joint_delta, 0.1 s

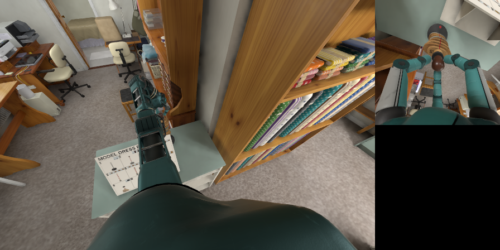R joints 3 64 38 -40 -104 -91, 655 -95 1104, 1 1 -100, 19 98 1, 32, tips 0 -24 152, 21 12 152, -21 12 153. Torso joints 794. Base. Head -24 52. Camera 99 -31 1682, 56 -25 -79, -41 -91 0

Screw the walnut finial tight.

R500500501500500499503t500499500i502501500m498500500 B500500500
